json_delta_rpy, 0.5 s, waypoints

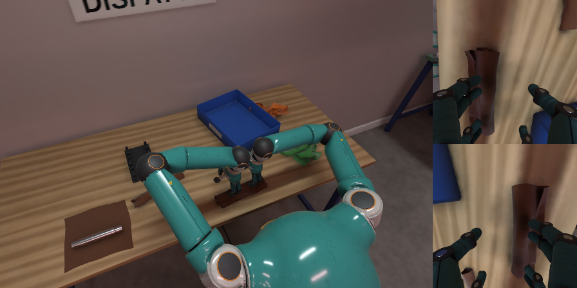R 450 -47 69, 27 4 -96, -95 -15 -28, 79, tips 0 -49 145, 12 47 147, -12 47 147. L 438 53 72, 27 5 -96, 95 16 27, 79, tips 0 49 145, 12 -47 147, -12 -47 146. Base. Camera -138 345 977, 64 -27 -72, -38 -93 1

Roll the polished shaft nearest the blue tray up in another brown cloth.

{"right": {"position": {"x": 1.3, "y": 1.5, "z": -11.7}, "rotation": {"roll": 0.0, "pitch": 0.0, "yaw": 1.5}, "thumb": {"thumb_x": 0.0, "thumb_y": -0.3, "thumb_z": 0.0}, "index": {"index_x": 0.0, "index_y": 0.4, "index_z": 0.0}, "middle": {"middle_x": 0.0, "middle_y": 0.4, "middle_z": 0.0}}, "left": {"position": {"x": -1.9, "y": 0.9, "z": -11.5}, "rotation": {"roll": 0.0, "pitch": 0.0, "yaw": 1.6}, "thumb": {"thumb_x": 0.0, "thumb_y": 0.3, "thumb_z": 0.0}, "index": {"index_x": 0.0, "index_y": -0.4, "index_z": 0.0}, "middle": {"middle_x": 0.0, "middle_y": -0.4, "middle_z": 0.0}}, "base": {"forward": 0.0, "left": -0.1, "turn_left": 0.0}}
